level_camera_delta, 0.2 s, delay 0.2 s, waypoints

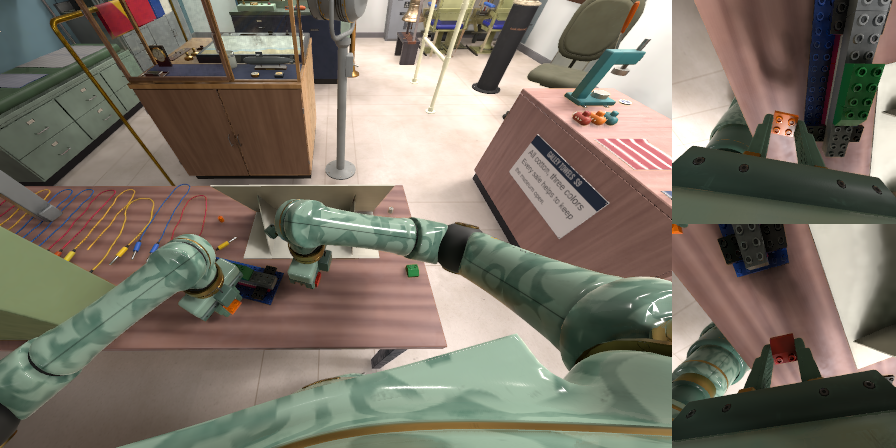R -55 502 232, 0 100 0, 25 0 97, 30. L -251 540 179, 0 100 -1, 45 0 89, 31. Base. Camera 613, 0 79 62, 100 0 0

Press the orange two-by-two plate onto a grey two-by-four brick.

R501500500500500500470 L494497503500500500470 B500499499
